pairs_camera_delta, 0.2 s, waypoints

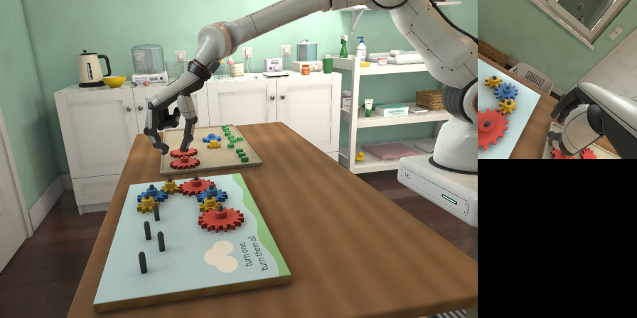R -171 -36 952, 5 95 31, -100 7 -5, 30, tips 21 41 177, 34 92 178, 8 93 178, -14 57 94, -30 55 84. Base. Camera 348, -5 -95 -31

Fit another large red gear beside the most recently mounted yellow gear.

position x=+5 y=-12 z=+48 rotation rx=+0.1 ry=-2.1 rz=-0.7 grip=+1 thumb thumb_x=+0 thumb_y=-1 thumb_z=+0 index index_x=+0 index_y=+1 index_z=+0 ring ring_x=+0 ring_y=+0 ring_z=+0 little little_x=+0 little_y=+0 little_z=+0 | base forward=+0 left=+0 turn_left=+0.0
